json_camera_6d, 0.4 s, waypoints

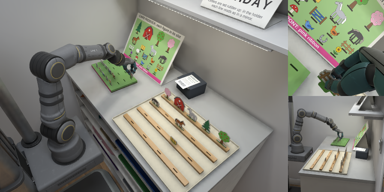R -73 -127 1109, 9 69 72, 83 -44 33, 0, tips 13 34 104, 17 44 105, 3 44 106. Base. Camera 769, -1 -73 -68
{"arm": {"position": [-0.073, -0.127, 1.109], "rotation": [-0.545, -0.568, 0.617, 0.834, -0.445, 0.327], "gripper": 0.000, "thumb": [0.013, 0.034, 0.104], "index": [0.017, 0.044, 0.105], "middle": [0.003, 0.044, 0.106]}, "base": [0.000, 0.000, 0.000]}

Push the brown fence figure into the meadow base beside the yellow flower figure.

{"arm": {"position": [-0.150, -0.117, 1.151], "rotation": [-0.536, -0.572, 0.621, 0.839, -0.439, 0.321], "gripper": 0.000, "thumb": [0.015, 0.047, 0.099], "index": [0.017, 0.035, 0.102], "middle": [0.003, 0.040, 0.104]}, "base": [0.000, 0.000, 0.000]}
